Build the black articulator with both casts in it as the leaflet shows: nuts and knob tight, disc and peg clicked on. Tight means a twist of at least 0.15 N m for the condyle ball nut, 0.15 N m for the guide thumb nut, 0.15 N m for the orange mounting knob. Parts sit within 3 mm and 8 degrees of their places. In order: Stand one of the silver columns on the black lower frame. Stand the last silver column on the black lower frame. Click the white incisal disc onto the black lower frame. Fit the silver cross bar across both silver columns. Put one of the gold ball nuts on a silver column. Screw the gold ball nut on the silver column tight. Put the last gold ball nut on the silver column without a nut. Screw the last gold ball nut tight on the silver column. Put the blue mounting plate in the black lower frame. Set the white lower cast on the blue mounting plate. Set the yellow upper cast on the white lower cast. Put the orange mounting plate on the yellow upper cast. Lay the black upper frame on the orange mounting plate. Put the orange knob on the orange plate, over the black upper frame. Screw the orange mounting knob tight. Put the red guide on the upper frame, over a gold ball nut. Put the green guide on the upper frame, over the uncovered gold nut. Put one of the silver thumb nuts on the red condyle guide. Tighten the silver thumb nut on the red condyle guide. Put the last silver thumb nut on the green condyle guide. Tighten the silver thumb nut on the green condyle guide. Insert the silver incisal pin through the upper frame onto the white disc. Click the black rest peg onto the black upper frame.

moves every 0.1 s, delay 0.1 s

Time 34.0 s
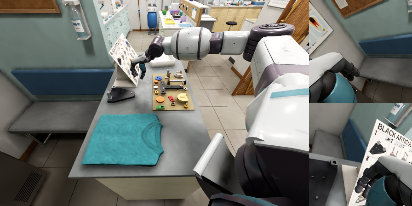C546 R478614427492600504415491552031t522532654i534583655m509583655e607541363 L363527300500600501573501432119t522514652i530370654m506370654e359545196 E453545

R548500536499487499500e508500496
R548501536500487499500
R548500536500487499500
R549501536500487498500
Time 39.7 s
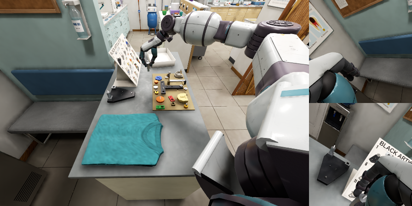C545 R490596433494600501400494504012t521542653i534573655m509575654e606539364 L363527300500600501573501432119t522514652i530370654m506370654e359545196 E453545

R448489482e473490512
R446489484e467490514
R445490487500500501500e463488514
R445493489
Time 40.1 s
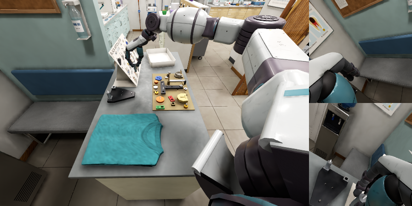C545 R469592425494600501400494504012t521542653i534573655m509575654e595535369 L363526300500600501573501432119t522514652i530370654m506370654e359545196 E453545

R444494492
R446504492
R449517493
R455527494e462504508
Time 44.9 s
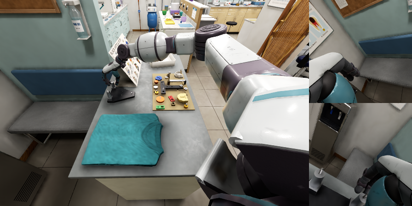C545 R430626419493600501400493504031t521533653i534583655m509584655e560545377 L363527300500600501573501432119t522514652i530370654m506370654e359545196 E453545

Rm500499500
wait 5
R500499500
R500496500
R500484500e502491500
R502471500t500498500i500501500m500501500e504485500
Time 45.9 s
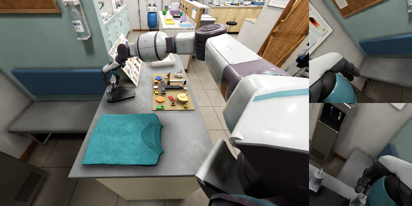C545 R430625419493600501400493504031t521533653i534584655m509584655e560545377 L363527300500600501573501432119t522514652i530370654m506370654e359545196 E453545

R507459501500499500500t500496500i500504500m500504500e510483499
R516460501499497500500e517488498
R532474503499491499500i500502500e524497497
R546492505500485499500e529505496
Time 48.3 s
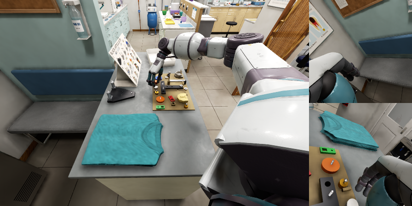C545 R505629426496600496433495426038t521529653i534587655m509588655e592550370 L363527300500600501573501432119t522514652i530370654m506370654e359545196 E453545

R502516498e498501501
R502521498
R501518499
R500511500
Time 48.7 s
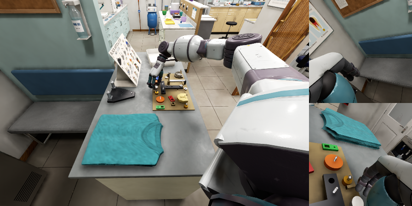C545 R505635425496600496433495426038t521529653i534587655m509588655e591551370 L363527300500600501573501432119t522514652i530370654m506370654e359545196 E453545

R500505500
hold
hold
hold
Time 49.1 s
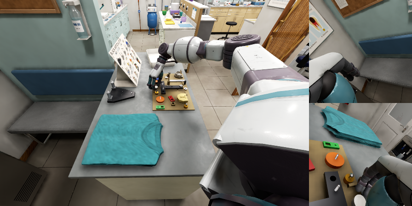C545 R505637425497600497433495426038t521529653i534587655m509588655e591552370 L363527300500600501573501432119t522514652i530370654m506370654e359545196 E453545

R500500500
R500498500t500502500i500497500m500498500
Rt500506500i500494500m500495500
Ri500494500m500495500
Rt500505500i500494500m500494500
Rt500504500i500494500m500494500
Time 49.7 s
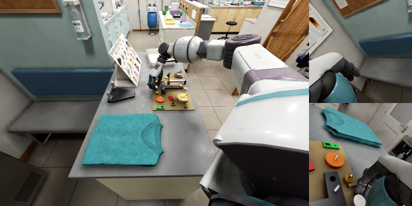C545 R505637425496600496433495426029t521533653i534582655m509583655e591551370 L363527300500600501573501432119t522514652i530370654m506370654e359545196 E453545

Rt500499500i500497500m500494500
Rt500505499i499498499m500498499
Rt501511497i499496498m500497498
Rt502517496i499494498m500496497
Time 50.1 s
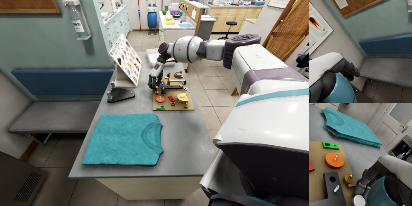C545 R505636425496600496433495426025t521534654i534578655m509580655e591552370 L363527300500600501573501432119t522514652i530370654m506370654e359545196 E453545

Rt501515496m500495497
Ri499493498m499493497
hold
hold
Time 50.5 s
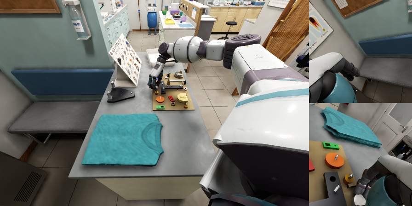C545 R505636425496600496433495426023t521536653i534579655m509580654e591552370 L363527300500600501573501432119t522514652i530370654m506370654e359545196 E453545

R499490500
R497480499500501500500
R490478495500507500500
R483485491500513500500
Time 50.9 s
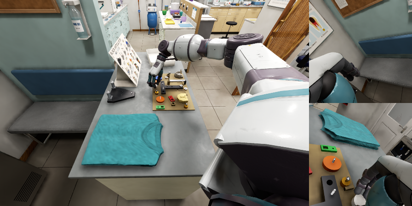C546 R504632425496600496432495427023t521536653i534579655m508580654e592551370 L363527300500600501573501432119t522514652i530370654m506370654e359545196 E453545

R479492490499517500500
R479496491499519500500
R479498491500520501500e515494494
R478498490500520501500
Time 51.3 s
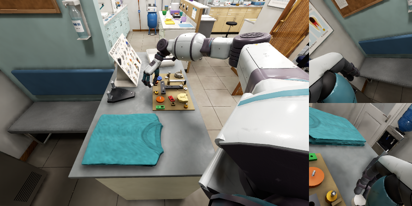C545 R496628421497600496416495445023t521536653i534579655m508580654e597549368 L363527300500600501573500432119t522514652i530370654m506370654e359545196 E453545

R478499489500520501500
R479500489500520501500
R479500490500520501500
R478500490500520501500
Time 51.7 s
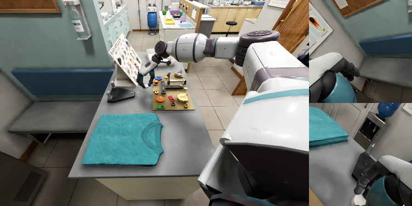C545 R488628417496600497405495470023t521536653i534579655m508580654e601547366 L363526300500600501573501432119t522514652i530370654m506370654e359545196 E453545

R478500490501520501500
R478501490501520501500
R478501490501520501500
R478501489500519501500e498494501
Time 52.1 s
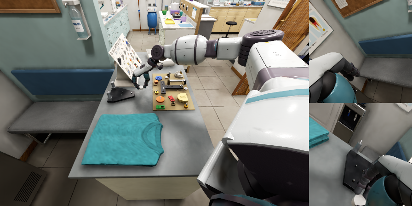C545 R479628413496600499400495498023t521536653i534579655m508580654e603546365 L363526300500600501573500432119t522514652i530370654m506370654e359545196 E453545

R478501489500519501500
R478500490500520501500
R478502489501520501500
R478501490501519501500
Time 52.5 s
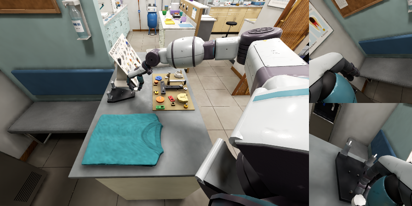C545 R470629409495600499403495525023t521536653i534579655m508580654e602545366 L363527300500600501573500432119t522514652i530370654m506370654e359545196 E453545

R481502492501516501500
R486503494501513501500
R492503496
hold
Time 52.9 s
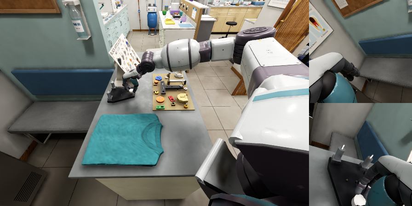C545 R463630406494600501411494545023t521536653i534579655m508580654e598545368 L363527300500600501573500432119t522514652i530370654m506370654e359545196 E453545

R500500500500500500500
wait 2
R500502501
R501504501
R501506501499500500500
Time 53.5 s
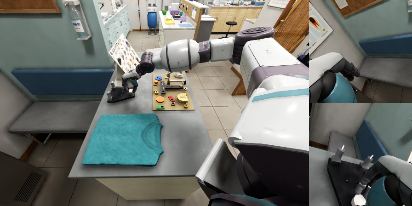C545 R463630405494600501411494545023t521536653i534579655m508580654e597545368 L363527300500600501573501432119t522514652i530370654m506370654e359545196 E453545

R501505501
R500504501
R500503500
hold
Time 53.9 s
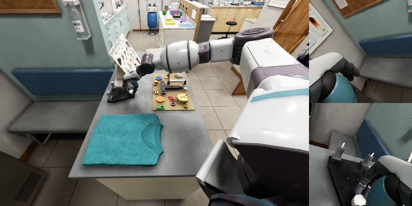C545 R463632406494600500411494545023t521536653i534579655m508580654e597546368 L363527300500600501573501432119t522514652i530370654m506370654e359545196 E453545

R500503500e498497501
R500505500
R500505500
R500504500
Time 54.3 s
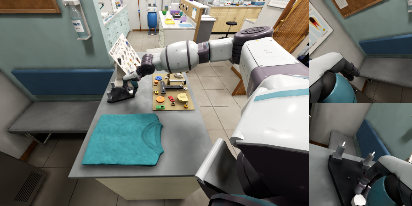C545 R463633406494600500411494546023t521536653i534579655m508580654e597545368 L363527300500600501573501432119t522514652i530370654m506370654e359545196 E453545

hold
hold
hold
Rt501519495i498489497m500491497
Rt502527491i498485495m500487495
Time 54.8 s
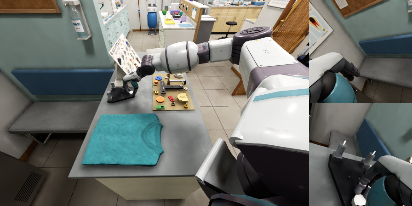C545 R463634406494600501411494546023t521536653i534579655m508580654e596545369 L363527300500600501573501432119t522514652i530370654m506370654e359545196 E453545

R501502500t502528490
R501503500m500487495
R501505500
R500506500
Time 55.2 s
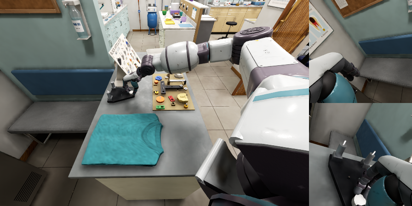C545 R463634406494600501411494546021t521537653i535578654m509580654e596545369 L363527300500600501573501432119t522514652i530370654m506370654e359545196 E453545

R500507500
R501509500
R501510500
R501511500
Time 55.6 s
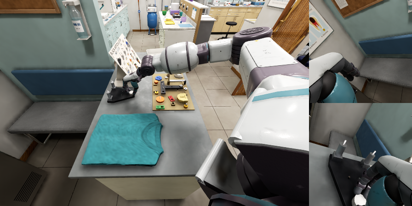C545 R463634406493600501411494545021t520537652i535577654m509580654e596546369 L363527300500600501573501432119t522514652i530370654m506370654e359545197 E453545

R501512500t504528491m499486495
R501513501
R501514501
R501515500
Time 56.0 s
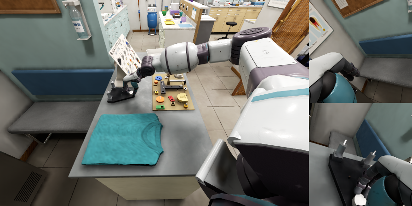C545 R463635406493600501411493545021t521537652i535577654m509580654e596546369 L363527300500600501573501432119t522514652i530370654m506370654e359545197 E453545

R501517501
R501518501
R500502502
R500502501 L498502504
hold
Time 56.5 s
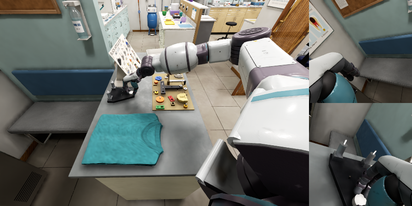C545 R463634406494600501411494545021t520537652i535577654m509580654e595546369 L363527300500600501573501432119t522514652i530370654m506370654e359546197 E453545

hold
hold
R500504501
R500501501
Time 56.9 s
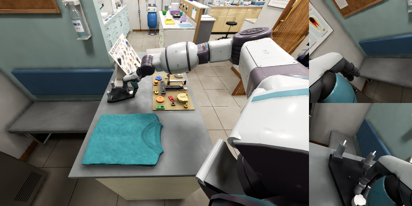C545 R463634406494600501411494545021t521537653i535577654m509580654e596546369 L363527300500600501573501432119t522514652i530370654m506370654e359545197 E453545

hold
hold
hold
R500500500
hold
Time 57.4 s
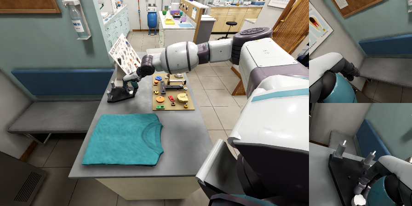C545 R463634406494600501411494545021t521537653i535577654m509580654e596546369 L363527300500600501573501432119t522514652i530370654m506370654e359545196 E453545

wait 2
Rt502526491i497488496m499488495
R500502500t501512497i499495499m500494498
R501504500t500499500i501500500m501500500
Ri501500500m500501500
R501504500i500501500
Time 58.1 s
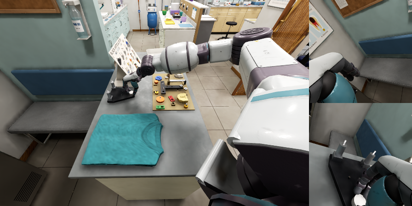C545 R463634406494600501411494545024t521535653i535579655m510581655e596546368 L363527300500600501573501432119t522514652i530370654m506370654e359545196 E453545

Rt500499500m499500500
R501503500t500498500i499502500m500501500
Rt500494500i499506500m500505500
Rt501494500i499508499m501507499
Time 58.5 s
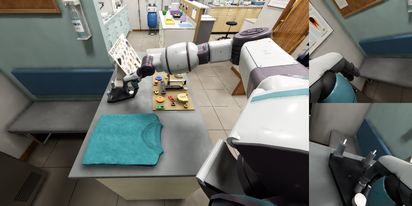C545 R463635406494600501411494545028t521534653i535581655m509583655e597546368 L363527300500600501573501432119t522514652i530370654m506370654e359545196 E453545

hold
Ri499502500m500501500
hold
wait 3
R500499500
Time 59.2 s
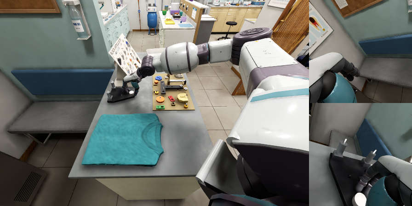C545 R464635406494600500411494546039t521528653i533587654m509588654e597546368 L363527300500600501573501432119t522514652i530370654m506370654e359545196 E453545

hold
R500494500
R500487500
R500486500
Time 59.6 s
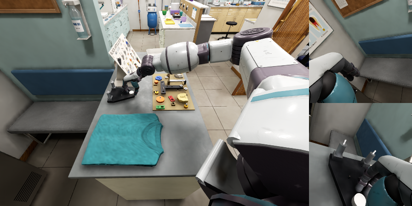C545 R464633406494600500411494546039t521528653i533587654m509587654e597546368 L363527300500600501573501432119t522514652i530370654m506370654e359545196 E453545

hold
hold
hold
R500500500 L500500500
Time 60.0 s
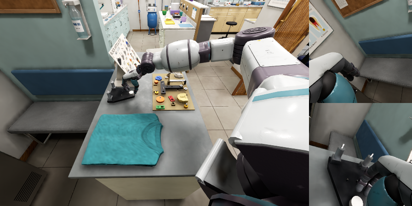C545 R463631406494600501411494545039t521528653i533587654m509587654e598545368 L363527300500600501573501432119t522514652i530370654m506370654e359545196 E453545

hold
hold
R500500500
R499500500
hold
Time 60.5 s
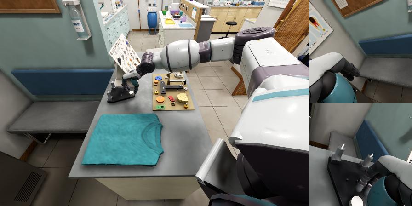C545 R463630406494600500411494545039t521528653i533587654m509587654e598545368 L363527300500600501573501432119t522514652i530370654m506370654e359545196 E453545

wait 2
Ri500501500
Rt500494501i499509502m499493496
Rt500480503i496523503m498475479
Rt500471501i492532500m499471460
